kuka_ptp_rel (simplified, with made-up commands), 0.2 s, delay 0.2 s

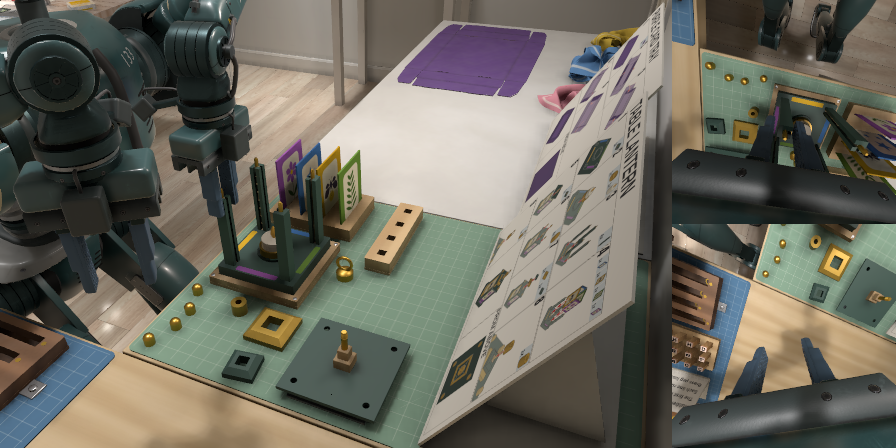R joints 137 60 -112 112 -62 100 -76, 376 -276 201, 0 0 -100, 82 58 0, 45. L joints 136 4 -113 103 135 -67 79, 333 -43 136, 0 0 -100, 1 100 0, 24. Torso joints 257. Base. Camera 761 -589 563, -35 74 -57, 91 41 -3

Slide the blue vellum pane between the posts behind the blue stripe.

R: PTP_REL {A1 -0.02, A2 -0.12, A3 0.01, A4 -0.13, A5 0.04, A6 0.02, A7 -0.02}
L: PTP_REL {A1 1.44, A2 3.38, A3 3.06, A4 -2.51, A5 1.26, A6 -6.69, A7 -7.83}
